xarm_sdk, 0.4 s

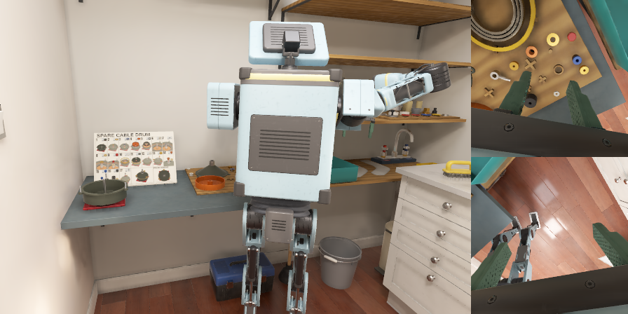R 326 -348 1117, 0 0 -100, 0 -100 0, 110. L 508 62 1022, 0 1 -100, -35 -94 -1, 48. Base. Camera -1169 5 1359, 95 16 -25, 17 -99 3
right.set_servo_cartesian([326.1, -348.5, 1117.5, 179.9, 0.0, 0.0])
right.set_gripper_position(850)
left.set_servo_cartesian([508.1, 61.5, 1021.9, -179.2, 0.3, -20.6])
left.set_gripper_position(374)
base.move(0.0, 0.0, 0.0)

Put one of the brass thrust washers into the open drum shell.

right.set_servo_cartesian([325.9, -348.5, 1117.4, 180.0, 0.0, 0.0])
left.set_servo_cartesian([526.4, 53.6, 927.4, -179.1, 0.1, -28.9])
base.move(-0.2, 0.1, 0.0)
